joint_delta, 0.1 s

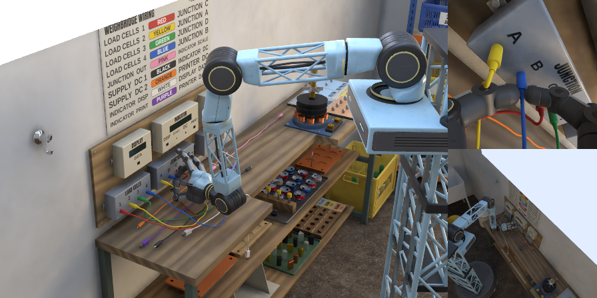R joints 4 91 -5 97 40 -87 44, 725 -271 891, 70 -70 -12, -35 -48 81, 4, tips 0 -15 159, 30 94 176, 0 12 162, -30 94 176. Torso joints 800. Base. Camera 537 1766 2041, 1 -89 -45, -100 -1 1

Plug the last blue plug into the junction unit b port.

R502501498492499504498496t500520486i500505498m500468476r500505498 B500500500
